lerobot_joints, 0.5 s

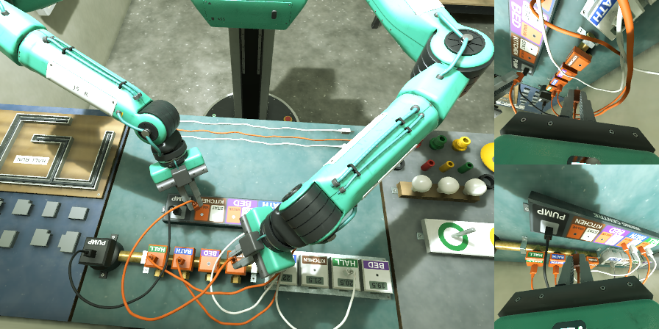R joints 102 35 -117 107 62 -44 58, 655 -91 113, 50 28 -82, -50 87 0, 12. L joints 92 22 -99 67 110 -51 -27, 780 24 162, 24 -53 -81, 91 41 0, 12. Torso joints 652. Base. Camera 858 50 747, -44 -3 -90, -7 100 0
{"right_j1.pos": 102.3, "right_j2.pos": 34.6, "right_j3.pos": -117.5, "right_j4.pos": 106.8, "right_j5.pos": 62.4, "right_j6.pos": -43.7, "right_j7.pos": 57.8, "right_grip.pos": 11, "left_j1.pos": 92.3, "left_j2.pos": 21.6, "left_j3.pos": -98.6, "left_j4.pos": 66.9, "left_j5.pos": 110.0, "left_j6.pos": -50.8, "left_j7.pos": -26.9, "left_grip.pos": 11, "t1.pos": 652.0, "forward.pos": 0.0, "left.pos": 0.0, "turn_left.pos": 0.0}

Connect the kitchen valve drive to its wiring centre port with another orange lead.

{"right_j1.pos": 98.0, "right_j2.pos": 34.1, "right_j3.pos": -117.6, "right_j4.pos": 105.4, "right_j5.pos": 57.3, "right_j6.pos": -42.7, "right_j7.pos": 59.9, "right_grip.pos": 0, "left_j1.pos": 87.9, "left_j2.pos": 21.1, "left_j3.pos": -98.6, "left_j4.pos": 65.9, "left_j5.pos": 107.7, "left_j6.pos": -48.0, "left_j7.pos": -28.1, "left_grip.pos": 0, "t1.pos": 652.1, "forward.pos": 0.0, "left.pos": -0.1, "turn_left.pos": 0.0}
